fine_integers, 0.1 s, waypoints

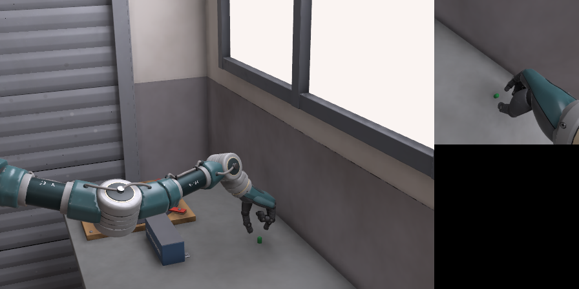R 772 -199 53, 0 2 -100, 100 -10 0, 18, tips 15 23 125, 15 70 125, 6 44 74, -10 40 66, -22 39 60. Base. Camera 66 -1438 783, 41 85 -33, 90 -44 -2
77219,-19930,5334,-23169,-21027,-183,1842,1502,2345,12479,1530,6978,12538,582,4397,7416,-986,4037,6603,-2155,3927,5951,0,0,0

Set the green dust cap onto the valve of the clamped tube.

77420,-20198,4977,-23221,-21058,-207,1837,1474,2298,12461,1484,6944,12536,573,4383,7410,-988,4050,6551,-2083,3879,5954,3,7,0
